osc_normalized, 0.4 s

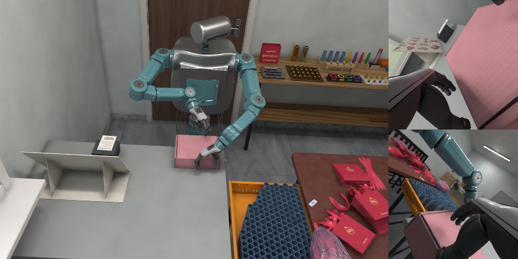R 450 18 893, 33 18 -93, 81 45 38, 64, tips 15 7 124, 21 86 125, 4 86 125. L 658 40 838, 22 2 -98, -11 99 -1, 64, tips 15 -7 124, 21 -86 125, 4 -87 125. Base. Camera 1804 -42 2041, -77 0 -64, -4 100 5

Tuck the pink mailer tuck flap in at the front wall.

[0.106, 0.018, -0.173, 0.036, -0.070, -0.002, -0.35, 0.000, 0.000, 0.000, 0.000, 0.000, 0.000, 0.000, 0.000, 0.000, 0.000, 0.000, 0.000, 0.000, 0.000, 0.000, -0.35, 0.000, 0.000, 0.000, 0.000, 0.000, 0.000, 0.000, 0.000, 0.000, 0.000, 0.000, 0.000]
